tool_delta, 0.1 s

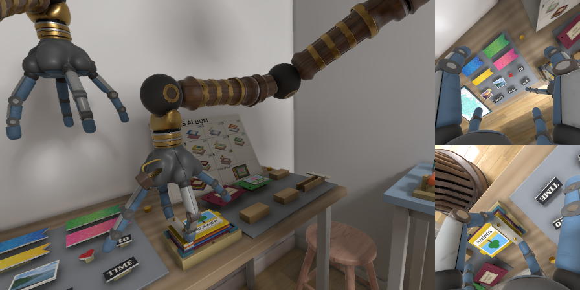R -109 253 416, 0 100 0, -58 0 81, 85, tips 0 -53 179, 141 0 162, 0 52 179, -140 0 162. L -339 14 485, 0 100 6, 71 -4 70, 195, tips 0 110 179, 110 0 179, 0 -110 179, -110 0 179. Base. Camera 1125, -2 19 98, 100 8 0

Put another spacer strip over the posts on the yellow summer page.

R500500510500500500497t500502500i500500500m500498499r500500500 L500500500 B500500500
